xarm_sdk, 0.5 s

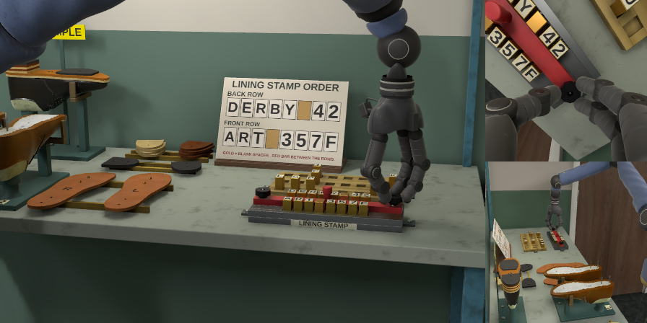R 348 -949 864, 0 0 -100, 62 -79 0, 18, tips 0 -18 176, 15 22 178, -15 22 178. Base. Camera -1084 -784 1294, 96 7 -25, 7 -100 -1
arm.set_servo_cartesian([348.3, -949.4, 864.3, -179.8, 0.1, 38.1])
arm.set_gripper_position(98)
arm.move_thumb(0.0, -18.0, 175.8)
arm.move_index(15.2, 22.1, 177.7)
arm.move_middle(-15.2, 22.0, 177.8)
base.move(0.0, 0.0, 0.0)

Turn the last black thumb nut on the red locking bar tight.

arm.set_servo_cartesian([346.9, -951.8, 863.0, -180.0, 0.2, 38.9])
arm.set_gripper_position(134)
arm.move_thumb(0.0, -22.4, 176.1)
arm.move_index(15.2, 25.6, 177.5)
arm.move_middle(-15.2, 26.2, 177.8)
base.move(0.1, 0.0, 0.0)
